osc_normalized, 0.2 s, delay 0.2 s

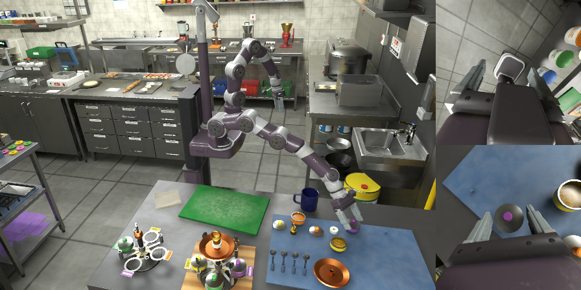R 696 -419 58, 50 -44 -75, -66 -75 0, 73. L 318 388 233, 18 -11 -98, 32 -93 16, 94. Base. Camera 404 -1511 1041, -23 84 -50, 97 24 -5

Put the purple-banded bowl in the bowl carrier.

[-0.002, -0.001, -0.004, -0.011, -0.003, 0.000, -0.56, 0.000, 0.000, 0.000, 0.000, 0.000, 0.000, -1.00, 0.000, 0.000, 0.000]
